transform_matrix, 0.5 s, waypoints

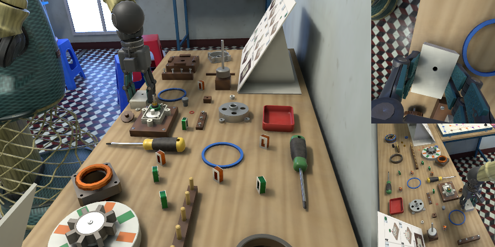R 532 -465 30, 0 0 -100, 94 -35 0, 51. Camera 562 -1341 423, 10 86 -51, 98 -16 -8
matrix: 0.347 0.938 0.001 0.532 0.938 -0.347 -0.002 -0.465 -0.001 0.001 -1.000 0.030; gripper: 0.051

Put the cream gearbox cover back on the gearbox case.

matrix: 0.348 0.938 0.002 0.535 0.938 -0.348 -0.003 -0.476 -0.002 0.003 -1.000 0.101; gripper: 0.046
